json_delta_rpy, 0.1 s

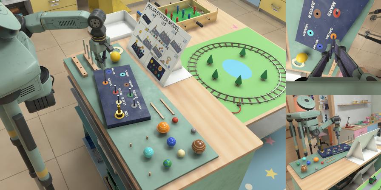R 586 75 151, 0 0 -100, -100 -8 0, 6. Base. Camera -17 -914 1029, 48 55 -69, 75 -66 0

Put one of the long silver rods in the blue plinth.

{"arm": {"position": {"x": 0.0, "y": 0.3, "z": -2.0}, "grip": 0.00}}
